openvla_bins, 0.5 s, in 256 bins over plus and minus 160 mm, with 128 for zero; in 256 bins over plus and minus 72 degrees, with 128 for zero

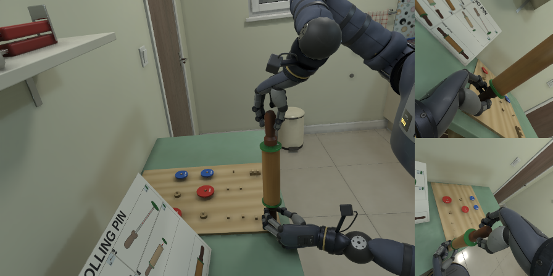R 152 -37 672, 10 88 46, -59 -31 74, 22, tips 14 29 124, 24 66 125, 5 65 125, -10 43 56, -22 41 51. L 184 210 794, -40 -33 86, 91 -26 33, 18, tips 16 -29 124, 24 -62 125, 6 -62 125, -10 -43 56, -22 -42 50. Base. Camera 629, -11 -88 -45

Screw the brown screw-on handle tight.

128 129 128 121 68 96 76 128 126 128 128 129 128 128 129 128 128 127 129 128 127 130 128 128 128 128 128 128 9 128 128 128 128 128 128 127 129 128 128 128 128 128 128 128 128 128 128
